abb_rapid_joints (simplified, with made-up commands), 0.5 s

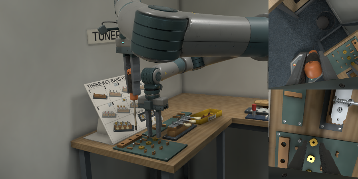R joints 75 11 -92 89 -105 86 -3, 582 36 38, 0 -1 -100, -99 14 0, 34. L joints 97 62 -79 118 101 -104 111, 502 350 300, -1 0 -100, 80 -59 0, 33. Torso joints 787. Base. Camera 67 1153 475, 47 -86 -19, -88 -46 -6
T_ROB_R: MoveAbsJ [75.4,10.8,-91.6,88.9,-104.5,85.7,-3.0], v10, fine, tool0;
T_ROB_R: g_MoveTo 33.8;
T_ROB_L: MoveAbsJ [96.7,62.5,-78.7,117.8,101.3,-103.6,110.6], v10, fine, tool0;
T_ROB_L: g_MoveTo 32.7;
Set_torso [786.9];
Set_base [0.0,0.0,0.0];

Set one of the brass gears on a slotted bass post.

T_ROB_R: MoveAbsJ [74.2,10.7,-92.3,88.2,-105.6,84.5,-3.5], v40, fine, tool0;
T_ROB_L: g_MoveTo 22.9;
Set_base [0.1,-0.1,0.0];
